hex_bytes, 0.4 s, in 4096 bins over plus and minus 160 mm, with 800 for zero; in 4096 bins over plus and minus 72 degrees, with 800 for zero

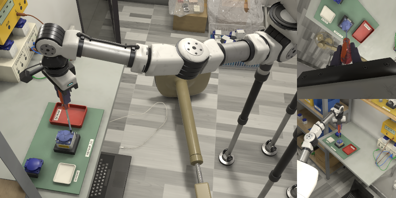R -250 805 632, -5 100 0, -68 -3 73, 22. Base. Camera 1066, 0 79 61, 100 0 0

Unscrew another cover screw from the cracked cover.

8007F787A8017F76CAFFF800800800
